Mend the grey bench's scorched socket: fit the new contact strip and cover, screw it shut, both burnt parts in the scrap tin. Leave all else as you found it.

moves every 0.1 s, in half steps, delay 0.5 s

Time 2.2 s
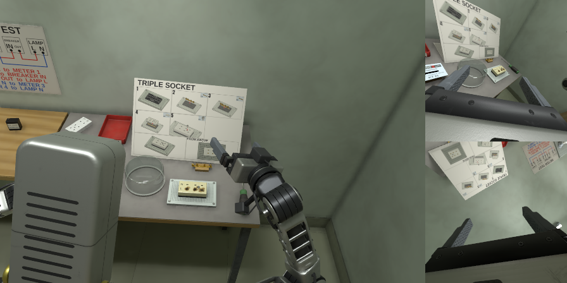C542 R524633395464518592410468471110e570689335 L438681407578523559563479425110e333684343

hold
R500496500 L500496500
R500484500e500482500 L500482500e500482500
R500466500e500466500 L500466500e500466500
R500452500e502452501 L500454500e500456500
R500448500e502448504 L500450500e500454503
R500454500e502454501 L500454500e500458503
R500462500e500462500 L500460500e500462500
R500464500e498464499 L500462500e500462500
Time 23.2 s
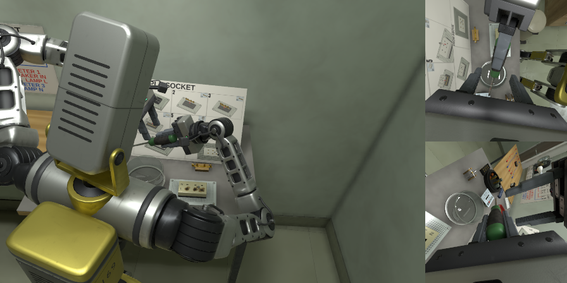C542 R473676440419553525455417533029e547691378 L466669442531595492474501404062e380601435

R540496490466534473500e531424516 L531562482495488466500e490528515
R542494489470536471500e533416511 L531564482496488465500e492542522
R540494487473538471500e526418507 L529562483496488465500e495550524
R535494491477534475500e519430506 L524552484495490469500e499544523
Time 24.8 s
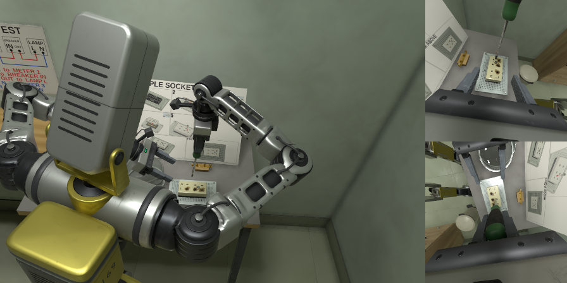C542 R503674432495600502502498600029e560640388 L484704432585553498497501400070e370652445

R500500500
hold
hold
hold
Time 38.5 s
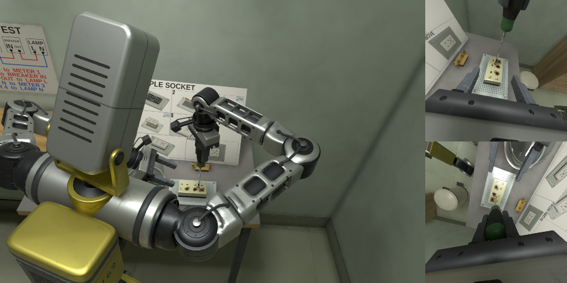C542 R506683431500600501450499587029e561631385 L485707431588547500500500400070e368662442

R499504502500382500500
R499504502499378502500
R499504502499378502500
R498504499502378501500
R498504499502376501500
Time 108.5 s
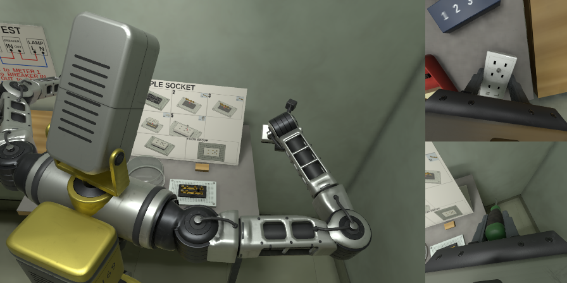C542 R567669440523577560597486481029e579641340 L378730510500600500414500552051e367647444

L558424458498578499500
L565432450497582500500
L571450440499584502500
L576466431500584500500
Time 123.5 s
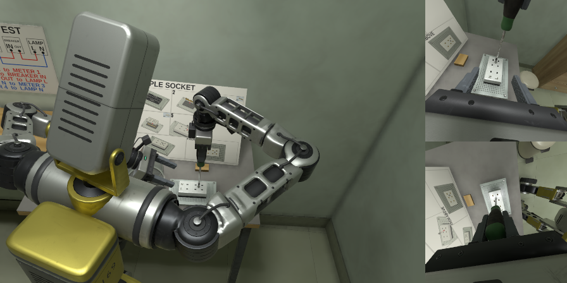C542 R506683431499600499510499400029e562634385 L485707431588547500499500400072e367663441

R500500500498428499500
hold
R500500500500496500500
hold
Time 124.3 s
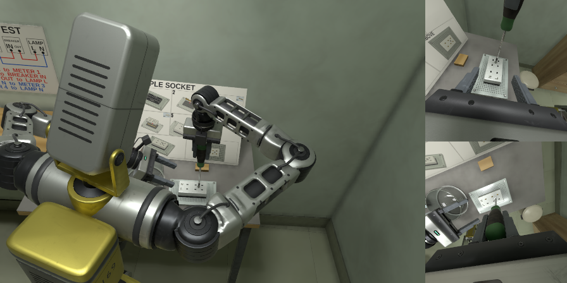C542 R506683431501600498599499486029e561637387 L485707431588547500499500400072e367664441

R500508500500594500500e504496495
R500506500500618500500e504498495
R500506500500622500500
R500506500500622500500
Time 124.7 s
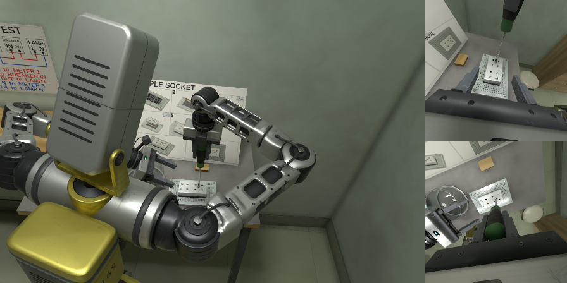C542 R505684431500600498599499485029e561637387 L485707431588547500499500400072e367664441

R500506500500624500500e501488496
R500506500500624500500
R500506500500622500500
R500506500502622501500
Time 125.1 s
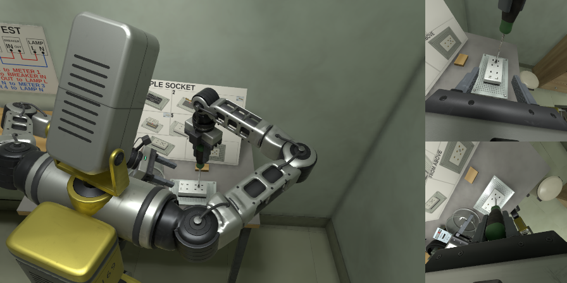C542 R505684431500600498576499435029e561636386 L485707431588547500499501400072e367664441

R500506500502624501500
R500506500500624500500
R499506502500622500500
R500506500500622500500e498488499
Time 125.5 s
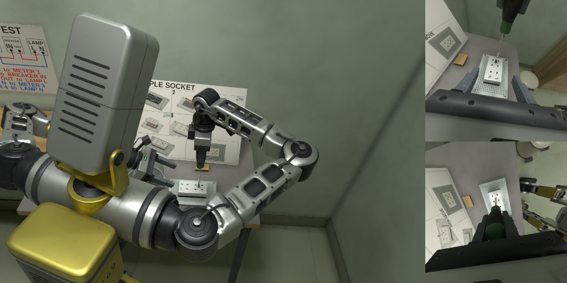C542 R505684431499600499486499401029e561634386 L485707431588547500499500400072e367664441

R500506500501622498500
R500506500500624500500
R500506500500624500500
R500506500500622500500e494482500
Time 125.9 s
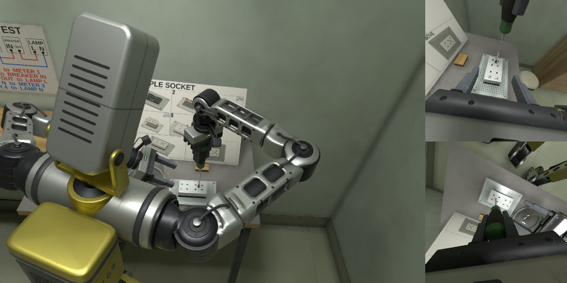C542 R506684431499600500414499449029e562633385 L485707431588547500499500400072e367664441

R500506500500622500500
R500506500500624500500
R499506502500624500500
R499506502500622500500
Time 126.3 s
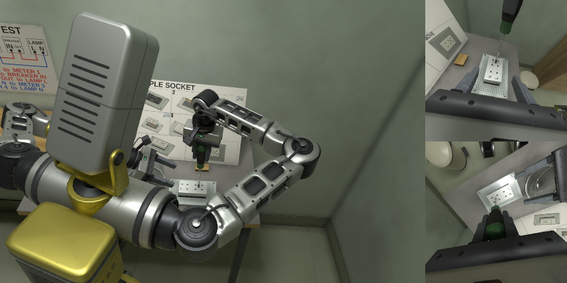C542 R506684431500600501407499536029e562630385 L484707431588547500499501400072e367664441

R500504500500614500500
R502498501500574500500
R502492501500520500500
R500490500500456500500
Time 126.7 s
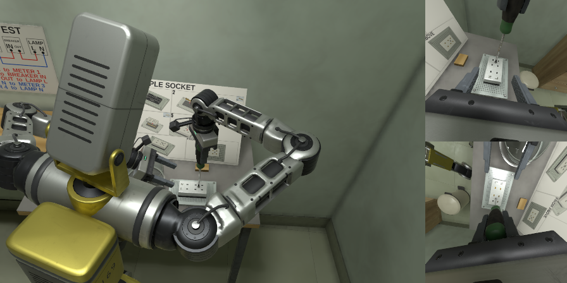C542 R506684431501600501459499591029e561627384 L485707431588547500499500400072e367664441

R500490500501406498500
R500496500500384500500e503506500
R500500500500380500500
R500500500500378500500
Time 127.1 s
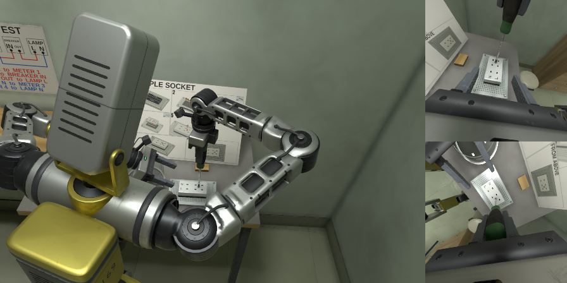C542 R506684431501600500533500594029e560625385 L485707431588547500499500400072e367664441

R500500500500378500500
R500500500500378500500
R500500500500378500500
R500500500500378500500e501506498
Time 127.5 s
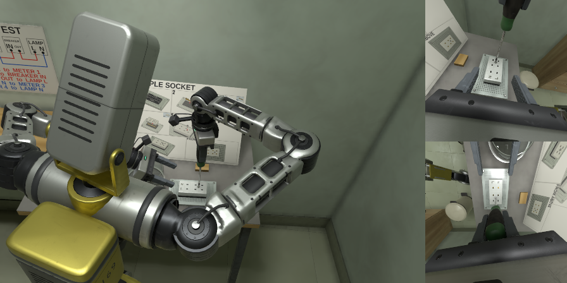C542 R506683431501600501467500595029e560626385 L485707431588547500499500400072e367663441

R500500500500380500500
R500498500500380500500
R500500500500378500500
R500500500500378500500
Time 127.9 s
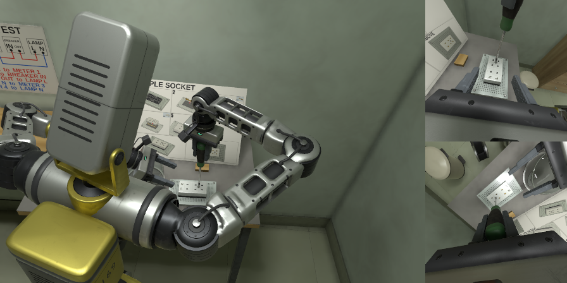C542 R506683431500600501406499533029e561630385 L485707431588547500499500400072e367663441

R500500500500378500500
R500500500500378500500e500508503
R500500500500378500500
R499500502500378500500
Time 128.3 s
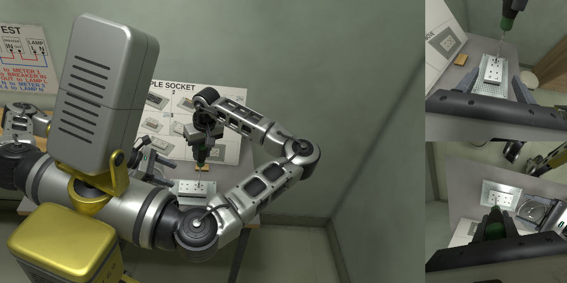C542 R506683431499600501415500448029e562632385 L485707431588547500499500400072e367664441

R498500499500378500500
R500500500500378500500
R500498500500378500500e497502503
R500500500498378499500
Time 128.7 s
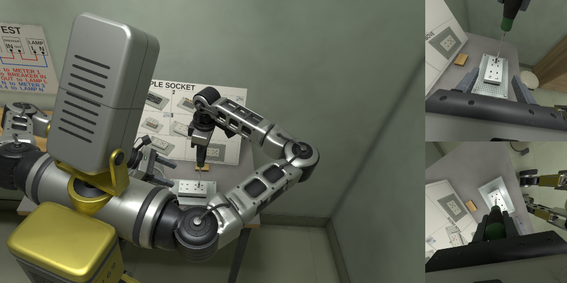C542 R506683431499600500488499401029e562634385 L485707431588547500499500400072e367664441

R500500500500388500500
R500500500500428500500
hold
hold
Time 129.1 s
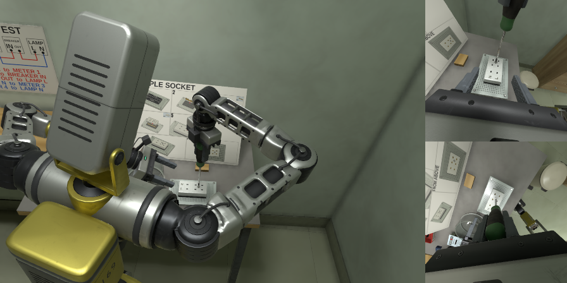C542 R506683431499600499570500428029e561637386 L485707431588547500499500400072e367663441

R500500500500500500500
hold
hold
R500508500
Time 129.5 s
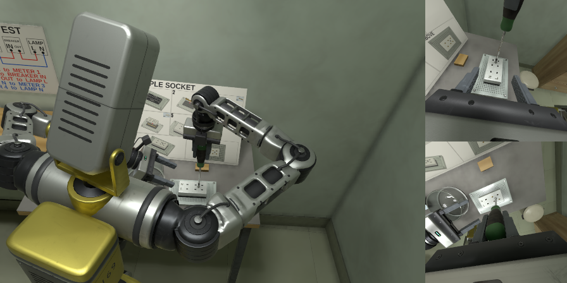C542 R506683431500600499599499486029e561638387 L485707431588547500499500400072e367664441

R500514500500508500500
R500512500500550500500
R500508500500594500500
R500506500500616500500e504494495
R500506500500622500500
R500506500500624500500
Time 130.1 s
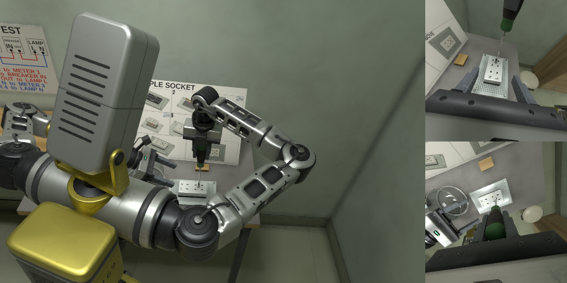C542 R505684431500600499599499486029e561638387 L485707431588547500499500400072e367664441

R500506500500622500500e501490496
R500506500502622501500
R500506500502624501500
R500506500500624500500
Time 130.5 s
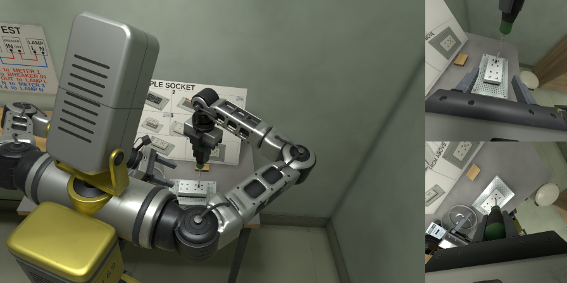C542 R505684431500600499583499444029e561638387 L485707431588547500499500400072e367663441

R499506502500622500500
R499506502500622500500
R500506500502622501500
R500506500503622500500e501486496
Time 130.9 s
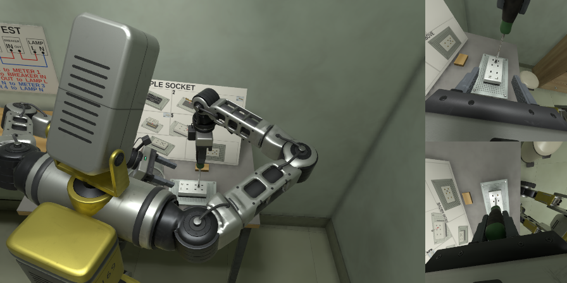C542 R505685431499600499497499400029e562635386 L485708431588547500499500400072e367664441

R499506502503622500500
R499506502500624500500
R499506502500624500500
R500506500502622501500
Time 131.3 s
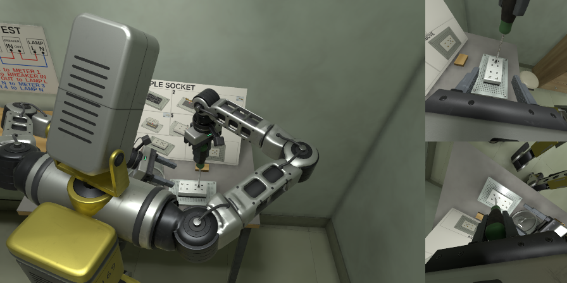C542 R505685431499600500427499431029e562634385 L485707431588547500499500400072e367664441

R500506500503622500500e500488497
R500506503500622500500
R500506503500622500500
R500506500500624500500
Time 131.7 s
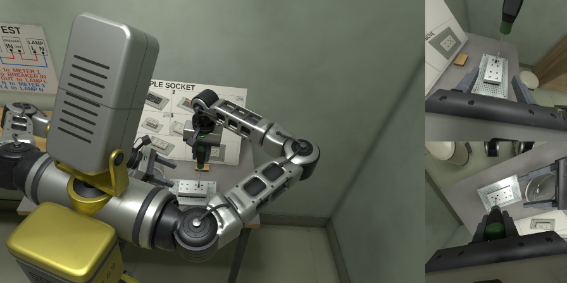C542 R505685431500600501403500525029e562632385 L484707431588547500499501400072e367664441

R500504500501616498500e497488500
R500498500500574500500
R502492501500520500500
R502490501500456500500
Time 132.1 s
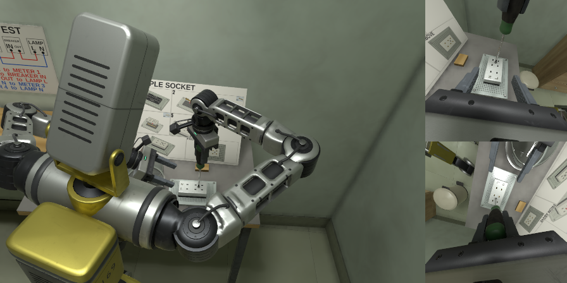C542 R505685431501600501449499586029e561629385 L485707431588547500499501400072e367664441

R500490500500406500500
R500496500500382500500
R500500500500378500500e504510498
R500500500500380500500
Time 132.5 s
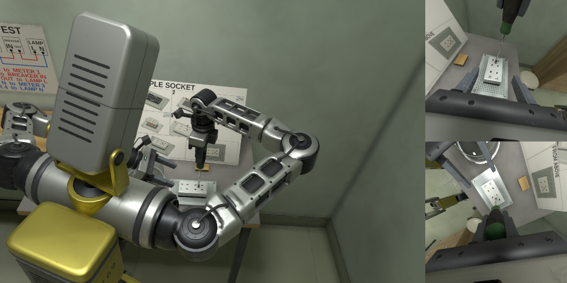C542 R505685431502600500529499596029e560627385 L485707431588547500499500400072e367664441

R500498500500380500500
R500500500500378500500
R500502500500378500500e504510498
R500500500500378500500
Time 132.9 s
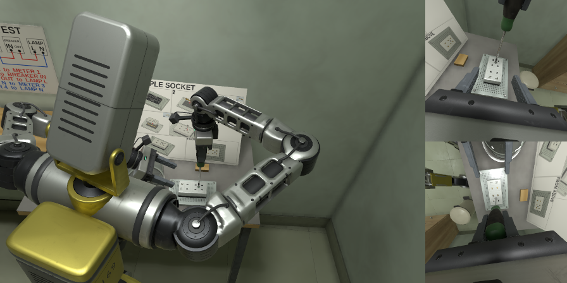C542 R505683431501600501478500597029e561629385 L485707431588547500499500400072e367663441

R500500500500378500500
R500500500500378500500
R499500502502378501500
R500500500500380500500e499504502
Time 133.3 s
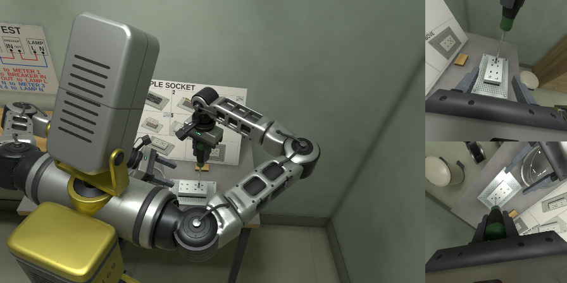C542 R506683431500600501410500544029e561631385 L485707431588547500499500400072e367664441

R500498500500380500500
R498498499500378500500
R498500499500378500500
R500502500500378500500
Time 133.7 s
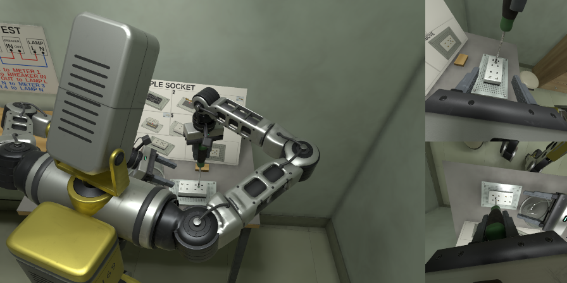C542 R505683431499600501410500457029e562634385 L485707431588547500499500400072e367664441

R500500500500378500500
R500500500500378500500e496500505
R500500500498378499500
R500500500500378500500
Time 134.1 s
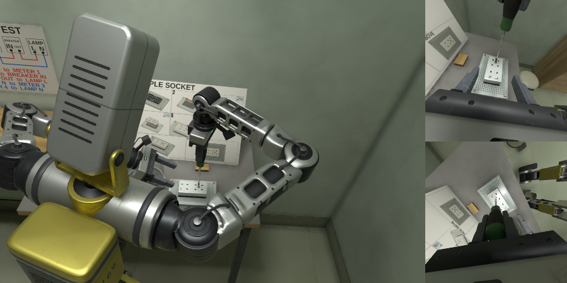C542 R505683431498600500476500403029e562635386 L485707431588547500499500400072e367664441

R500500500500386500500
R500498500500428500500
hold
R500500500500496500500
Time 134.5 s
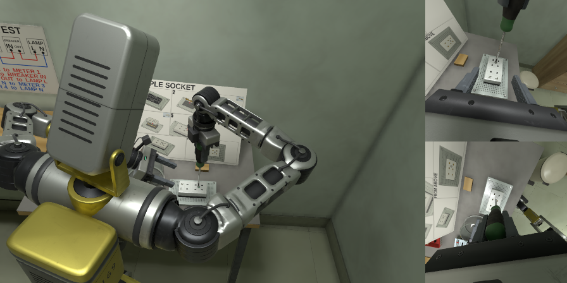C542 R505683431499600499561500421029e561637386 L485707431588547500499500400072e367664441

hold
hold
R500508500
R502516501500508500500
